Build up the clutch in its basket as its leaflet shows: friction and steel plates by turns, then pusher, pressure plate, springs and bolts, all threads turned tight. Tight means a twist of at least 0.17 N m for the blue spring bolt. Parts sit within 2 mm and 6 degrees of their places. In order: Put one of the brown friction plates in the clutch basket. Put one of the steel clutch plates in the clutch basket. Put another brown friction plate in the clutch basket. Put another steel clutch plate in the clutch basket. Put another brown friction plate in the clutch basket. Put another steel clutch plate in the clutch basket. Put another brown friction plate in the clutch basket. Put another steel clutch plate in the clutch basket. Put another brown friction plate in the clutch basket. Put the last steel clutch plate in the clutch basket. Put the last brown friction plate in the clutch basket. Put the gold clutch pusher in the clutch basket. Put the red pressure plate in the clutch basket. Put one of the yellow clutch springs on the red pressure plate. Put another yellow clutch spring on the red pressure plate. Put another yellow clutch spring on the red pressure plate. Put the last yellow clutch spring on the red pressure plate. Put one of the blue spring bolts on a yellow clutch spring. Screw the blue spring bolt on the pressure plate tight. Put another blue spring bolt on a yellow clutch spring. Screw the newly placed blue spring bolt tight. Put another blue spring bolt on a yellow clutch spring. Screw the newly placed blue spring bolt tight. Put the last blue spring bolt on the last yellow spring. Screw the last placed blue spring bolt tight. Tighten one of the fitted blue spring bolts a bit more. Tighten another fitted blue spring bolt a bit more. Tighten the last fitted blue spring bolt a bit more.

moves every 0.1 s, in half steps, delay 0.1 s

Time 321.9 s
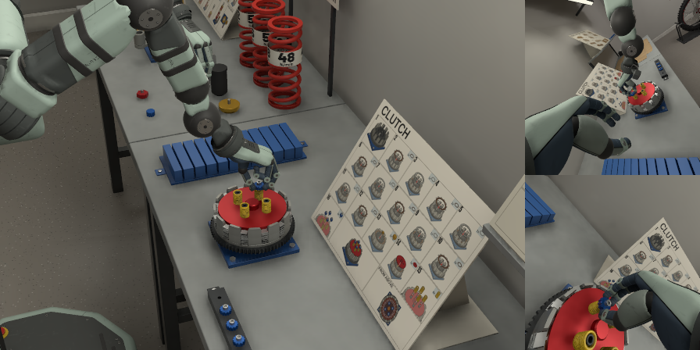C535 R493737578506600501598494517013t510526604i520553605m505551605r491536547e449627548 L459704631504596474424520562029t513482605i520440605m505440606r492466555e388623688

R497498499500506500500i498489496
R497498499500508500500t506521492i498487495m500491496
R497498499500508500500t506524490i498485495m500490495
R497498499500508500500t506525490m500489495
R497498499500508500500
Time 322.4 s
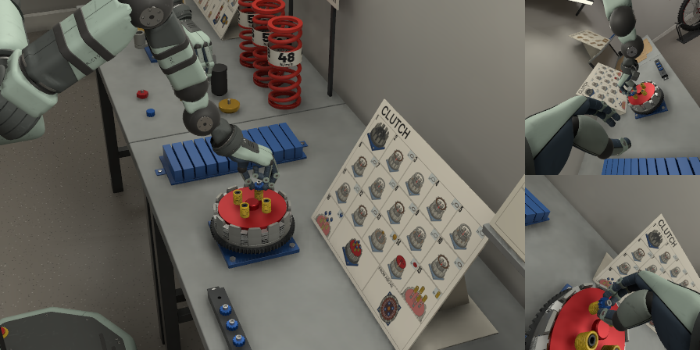C535 R493737578505600501599495511013t512526604i521553605m505552605r491536547e448627550 L459704631504596474424520562029t513482605i520440605m505440606r492466555e388623688

R498498501500508500500t507524490
R498498501500508500500t507523491m499490496
R497498499502508499500t507522492i497487495
R499498498500506500500t507521492m499491496
R499498498500506500500t507519493i497488496
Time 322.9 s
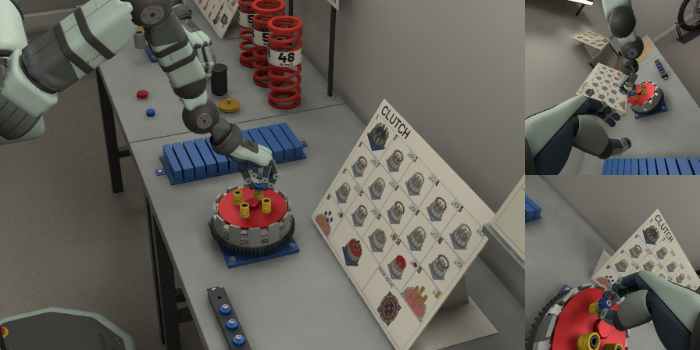C535 R493737578505600501600495505013t511526604i521553605m505552605r491536547e448628552 L459704631504596474424520562029t513482605i520440605m505440606r492466555e388623688

R499498498500506500500m500492496
Rt508518494i497489496
Rm501493497
hold
hold
Rt508526489i498485494m499489495
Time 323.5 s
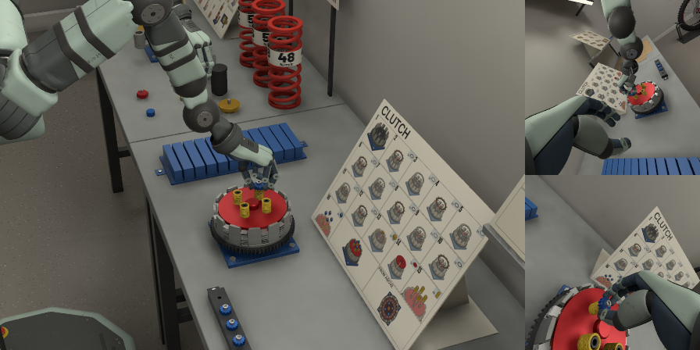C535 R494737578505600500600495502014t512525604i520553605m506551605r491536547e448628553 L459704631504596474424520562029t513482605i520440605m505440606r492466555e388623688

Rt508530486i498483493m499488494
Rt508532485i497481492m499486494
Rm500488495
Ri496480492
hold
hold
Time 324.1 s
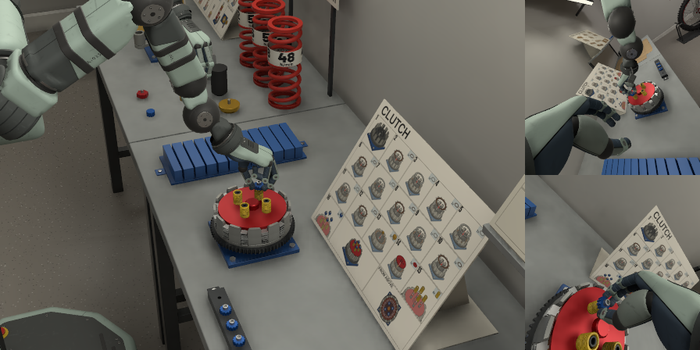C535 R494737577505600500600495502012t513526604i524552605m506550605r491536547e448628553 L459704631504596474424520562029t513482605i520440605m505440606r492466555e388623688

hold
Rt506524490i492486494m498491495
Rt502509498i496496499m499497499
Rt500499500i500501500m501500500
Rm501501500
Rt501500500i501500500m501501500
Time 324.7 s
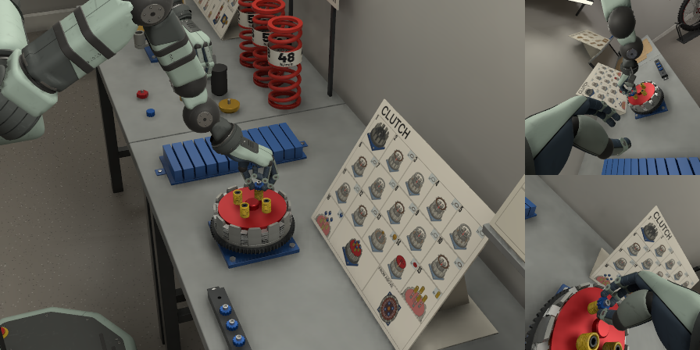C535 R494737577505600500600495502014t512525605i525551605m505550605r491536547e448628553 L459704631504596474424520562029t513482605i520440605m505440606r492466555e388623688

Rt501500500i501501500m500501500
Rt501498500i501503500m500503500
Rt501495500i499507500m500507500r500499503
Rt501493499i497507500m499509499r500498505
Rt500497500i495505500m499506500r500498505
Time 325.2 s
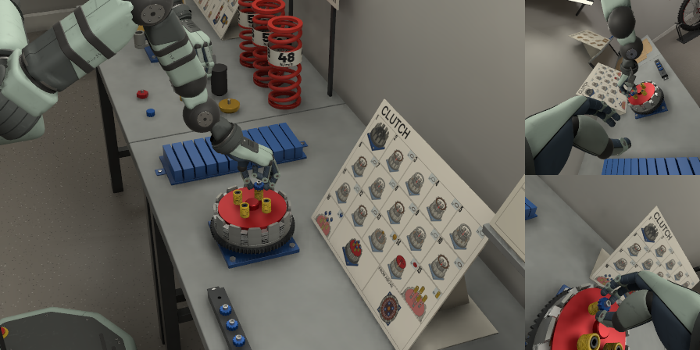C535 R494737578505600500600495502021t513521605i526555605m506555605r491536548e448628553 L459704631504596474424520562029t513482605i520440605m505440606r492466555e388623688

Rm499502500r500499505
Rt500501500i497501500
R497498499499496498500t500501500i498500500m500499500r500500503
R497500499500474500500
R499500498500450500500
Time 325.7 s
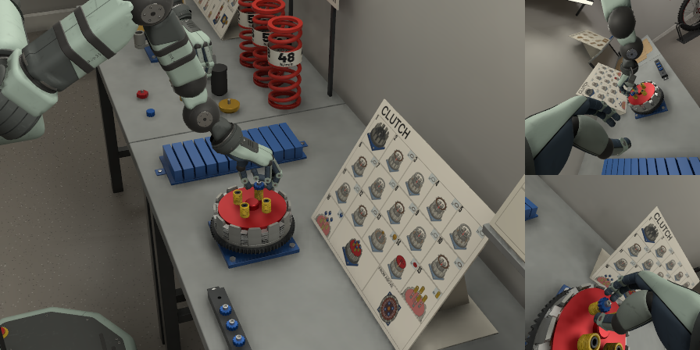C535 R493737578505600500600495503029t513518604i521560605m505560605r491534555e448628553 L459704631504596474424520562029t513482605i520440605m505440606r492466555e388623688

R500498496500440500500
R501498497502442499500
R499498498502462499500
Rt500502500i500498500m500499500
Rt500505500i500495500m500495500
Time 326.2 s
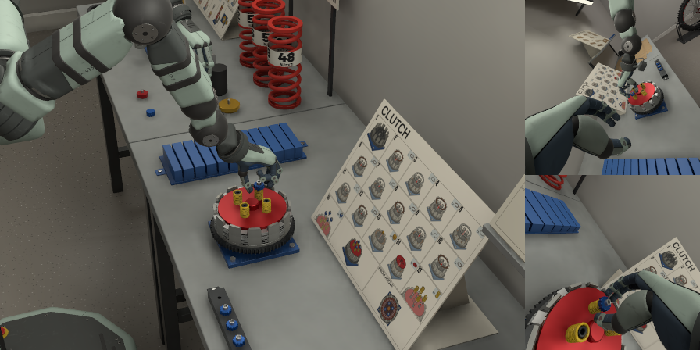C535 R494737577505600503588494548028t513519605i520560605m505560605r491534556e449628537 L459704630504596474424520562029t513482605i520440605m505440606r492466555e388623688

Rt500509500i500492500m500492500
Rt500510500i500494500m500490500
Rt500504500i500497500m500495500
Rt500505498i499496499m500498499
Rt501515495i498491498m500494497r500500498
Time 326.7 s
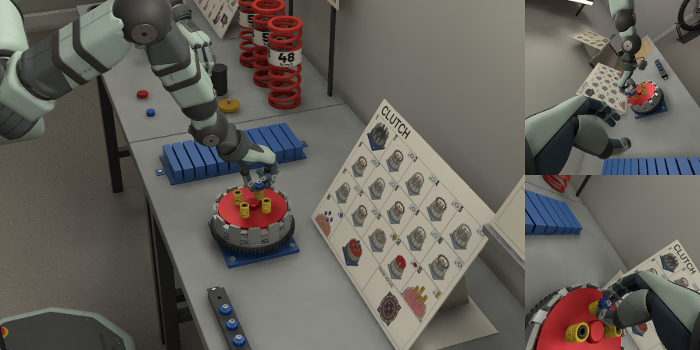C535 R494737578505600503588494548017t513524605i521554606m505553606r491534556e449628536 L459704631504596474424520562029t513482605i520440605m505440606r492466555e388623688

Rt502520492i498489496m499492495
Rt502519493m499492496r500500497
Rt502520493i498488496m499491496
Rr500500498
R500498500500506500500r500500498
R500498500500512500500t503521492i498487496m500491496r500500498
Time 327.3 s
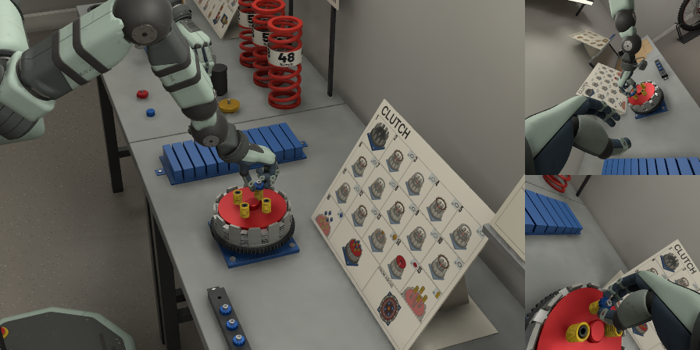C535 R494737578505600503588494547014t512526604i520553606m504552605r491534552e449628536 L459704631504596474424520562029t513482605i520440605m505440606r492466555e388623688

R497498499500514500500r500500498
R497498499500514500500t504522492r500501498
R498498501500514500500t504523491i497486495m500490496r500501498
R498498501499512498500r500501498
R498498501499512498500t504519493i498488496m500493497r500501498
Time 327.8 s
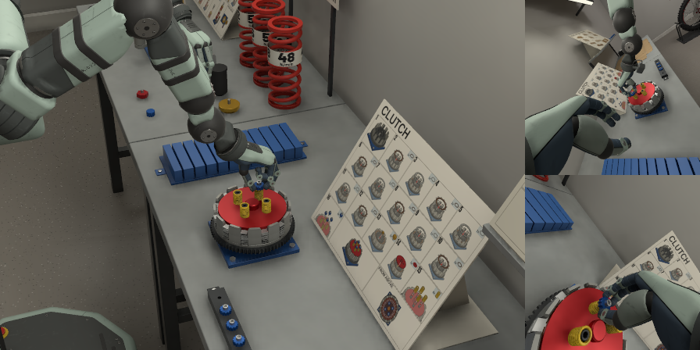C535 R494737578505600502593495535013t511526604i520553606m504551604r491535549e449628540 L459704631504596474424520562029t513482605i520440605m505440606r492466555e388623688

R498498501500514500500
R497498499500514500500t506520493r500501499
R497498499500514500500t506519493
R498498501500514500500t506520493m500492497
R498498501500514500500t507523491i497486495m500491496
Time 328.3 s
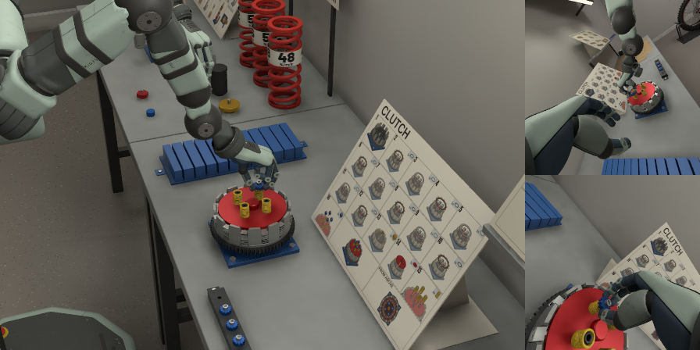C535 R493737578505600502597495523013t510526604i521553606m504551605r491536547e449627545 L459704631504596474424520562029t513482605i520440605m505440606r492466555e388623688

R498498501500514500500t507525489i496485494m500490495
R500498500500512500500t508526489m500489495
R499498498499508498500
hold
R499498498
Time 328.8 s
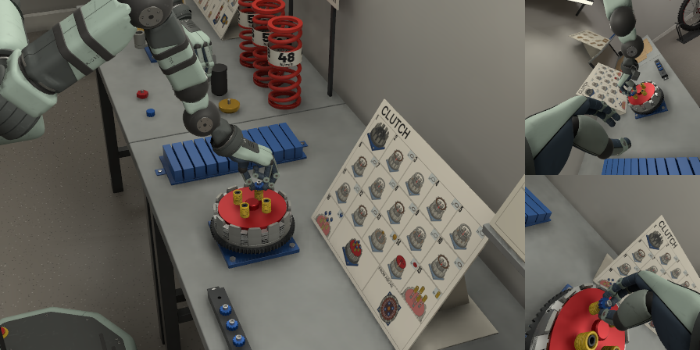C535 R493737578506600501599494513013t510526604i520552605m504551605r491536547e449627550 L459704631504596474424520562029t513482605i520440605m505440606r492466555e388623688

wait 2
R499498498500504500500
R499498498500506500500
R497498499500506500500t510527488
R497498499500508500500
R497498499500508500500
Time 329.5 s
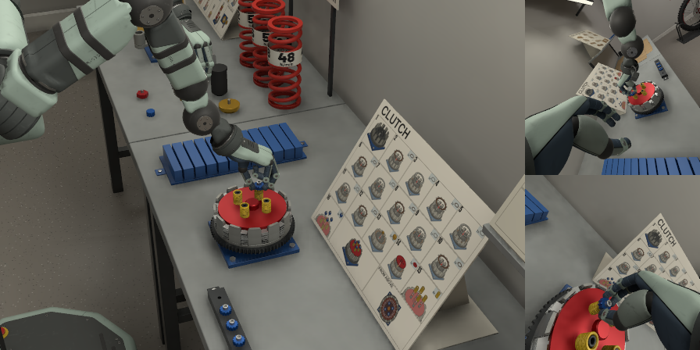C535 R493737578506600500599494510013t510526604i520553605m504551605r491536547e448627551 L459704631504596474424520562029t513482605i520440605m505440606r492466555e388623688

R499498498500508500500
R499498498500508500500
R499498498500508500500
R497498499500508500500
R497498499502508499500
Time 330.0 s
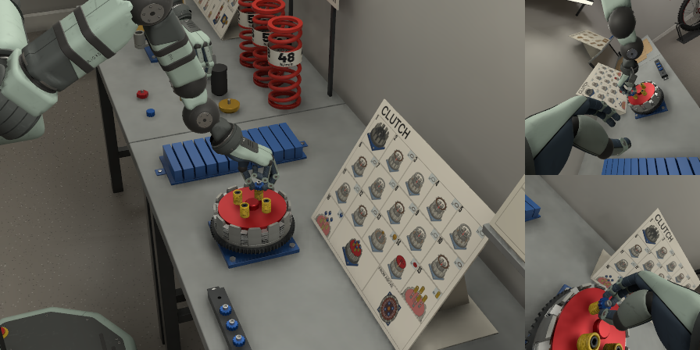C535 R493737578505600500600495503013t510526604i520553605m504551605r491536547e448628554 L459704631504596474424520562029t513482605i520440605m505440606r492466555e388623688

R499498498500508500500
R497498499500506500500
Rt510526488i498483493m501492496
R499498503500502500500
hold
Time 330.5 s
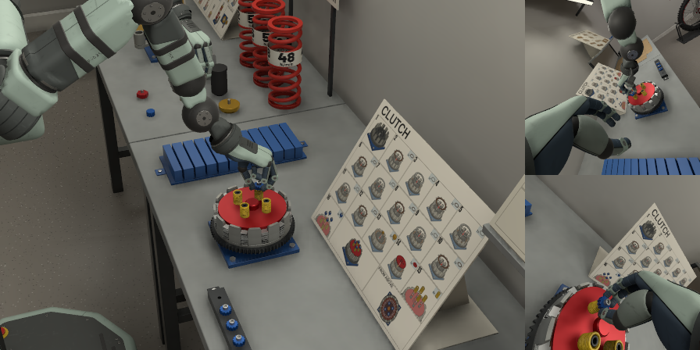C535 R493737577505600500600495498012t512527604i520554606m504549604r491536547e448628555 L459704631504596474425520562029t513482605i520440605m505440606r492466555e388623688

hold
Rt507520492i496486495m499494497
Rt502507498i498495499m500498499
Rt500499500i500501500m500501500
hold
Rt501500500i500501500m500501500
Rt501500500i500501500m500501500
Rt501498500i500503500m500503500
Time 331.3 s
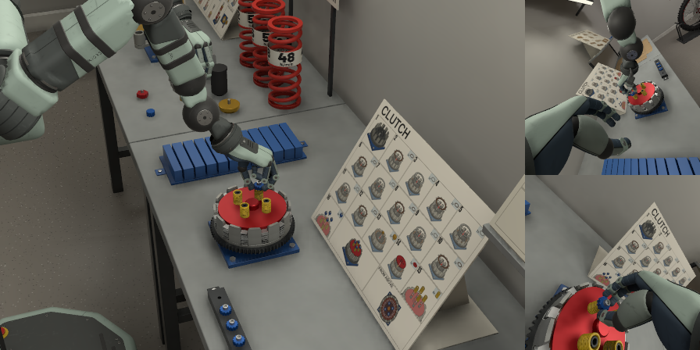C535 R494737577505600500600495497016t511524604i522555606m505551604r491536547e448628555 L459704631504596474424520562029t513482605i520440605m505440606r492466555e388623688

R497498503t502494500i500506500m500508500r500499502
Rt502494500i499504500m500509500r500498505
Rt501496500r500498505
Rt500499500i499500500m500502501r500499505
Rr500500504
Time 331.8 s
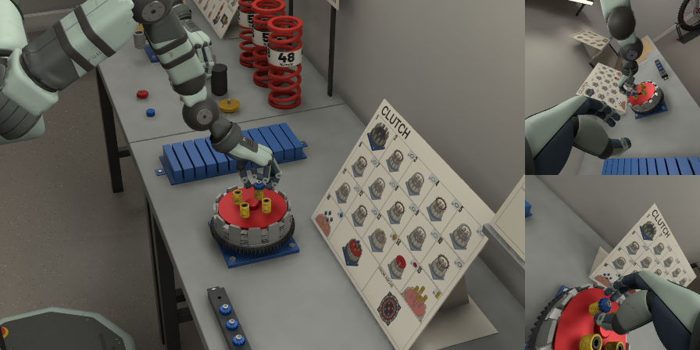C535 R493737578505600500600495497029t513518604i521560606m505560605r491534552e448628555 L459704631504596474424520562029t513482605i520440605m505440606r492466555e388623688

R497498499500494500500
R497500499500470500500
R499502498500446500500i499500500r500500501e511502424
R500500496500434500500
R500498496502436499500
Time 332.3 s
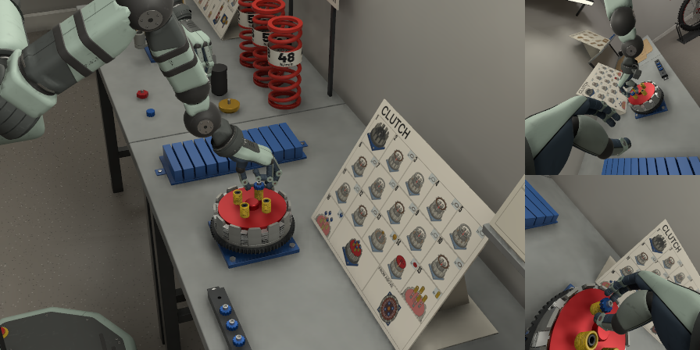C535 R493738578505600501597495526029t513518604i520560606m505560605r491534555e449628547 L459704631504596474424520562029t513482605i520440605m505440606r492466555e388623688

R499496498502460499500
Rt500502500i500497500m500498500
Rt500505500i500493500m500494500
R498498501500500500500t499509500m500491500
Rt499510500i500493500m500494500
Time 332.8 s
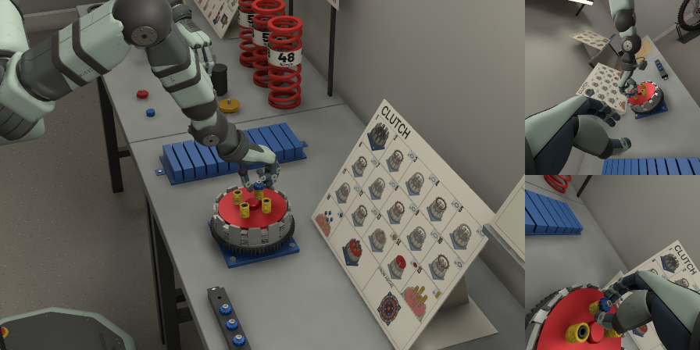C535 R494737578505600503587494548022t513521604i520555606m505556606r491534555e449629536 L459704631504596474424520562029t513482605i520440605m505440606r492466555e388623688

Rt500504500m500494500
Rt501509497i499493498m500495497r500500499
Rt502519492i498488495m499490494r500500497
Rt503527488i498485494m499487493
Rt503527488i498485494
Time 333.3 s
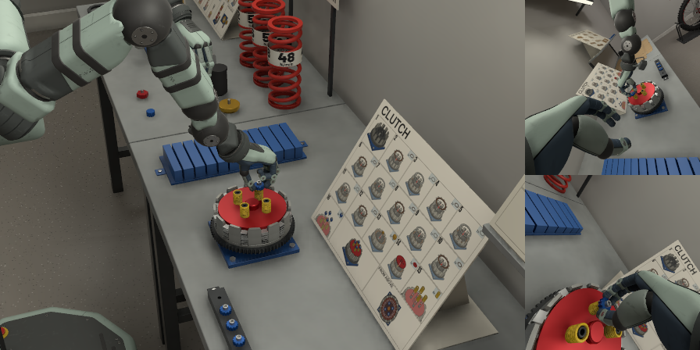C535 R494737578505600503587494548014t513525604i520552606m505552605r491534554e449629536 L459704631504596474424520562029t513482605i520440605m505440606r492466555e388623688

R497498499t504528488i497484494m499486494r500500498
Rr500500498
R498498501500506500500t504527488r500500498
R498498501500512500500
R498498501500514500500i497483493m501488494r500501498
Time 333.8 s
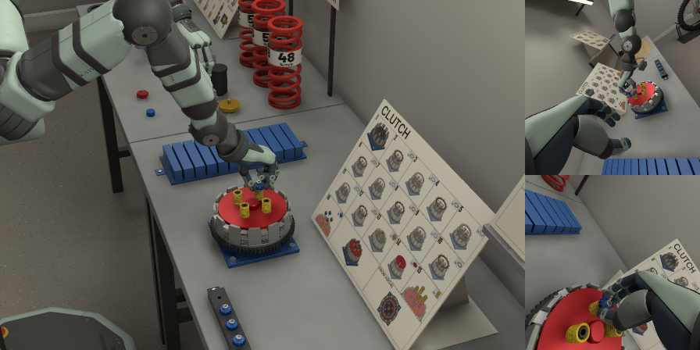C535 R494737578505600503589494546013t512526604i520552606m503550605r491534551e449629536 L459704631504596474424520562029t513482605i520440605m505440606r492466555e388623688

R498498501500514500500
R498498501500514500500
R498498501500514500500r500501498
R498498501500512500500
R498498501499512498500
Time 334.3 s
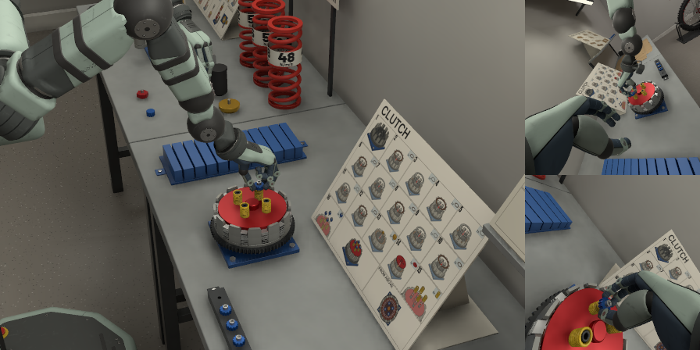C535 R494737578505600502594495533012t510526604i521552605m504550605r491536548e449628541 L459704631504596474424520562029t513482605i520440605m505440606r492466555e388623688

R497498499499514498500
R497498499500514500500
R497498499500514500500t508527488i496483493r500501499
R497498499500514500500
R498498501500514500500
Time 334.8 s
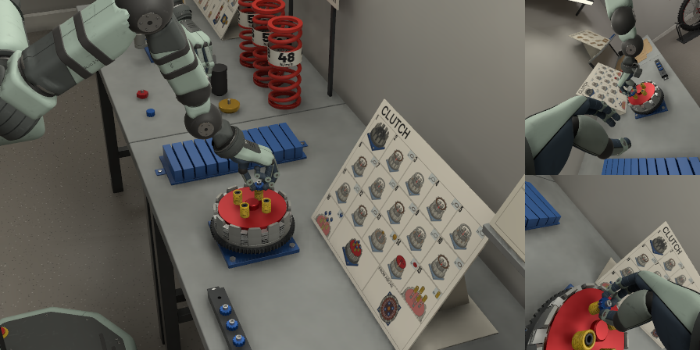C535 R494737578505600501598495521012t509526604i522551605m504550605r491536547e449628545 L459704631504596474424520562029t513482605i520440605m505440606r492466555e388623688

R498498501500514500500
Rt510527488i494483493
hold
hold
R497498499500504500500
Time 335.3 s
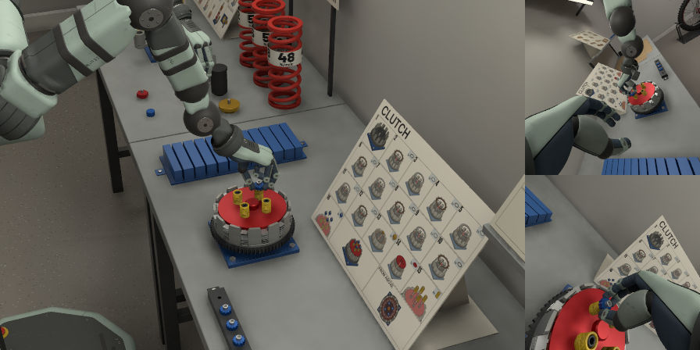C535 R493737578505600501599495514013t510526604i519552606m504551605r491537546e449628548 L459704631504596474424520562029t513482605i520440605m505440606r492466555e388623688

R497498499500508500500
R497498499500508500500
R497498499500508500500
R497498499500508500500
R497498499500508500500t511527488i498482493m500488495
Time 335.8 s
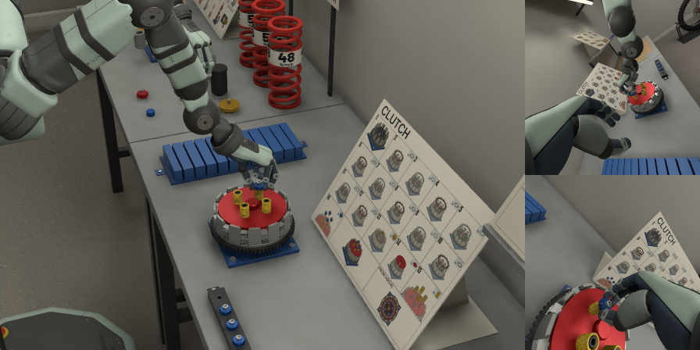C535 R493737578505600501600495508013t510526604i519552606m504551605r491537546e448628550 L459704631504596474424520562029t513482605i520440605m505440606r492466555e388623688

hold
hold
R497498499500506500500
R497498499500508500500
R497498499500508500500
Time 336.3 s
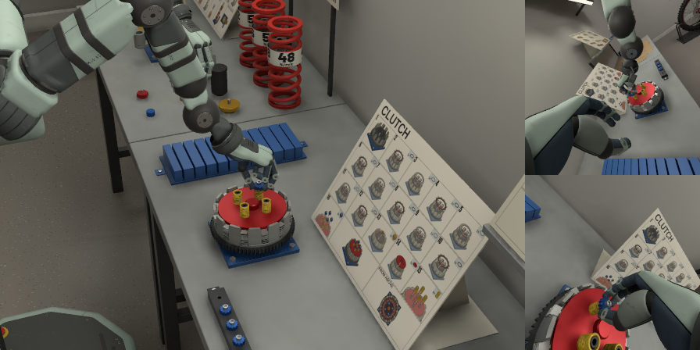C535 R493737578505600500600495504013t511526604i520552606m504551605r491537546e448628552 L459704631504596474424520562029t513482605i520440605m505440606r492466555e388623688

R497498499500508500500t510526489
R498498501500508500500
R497498499499508498500
hold
Rt511525489m501489494
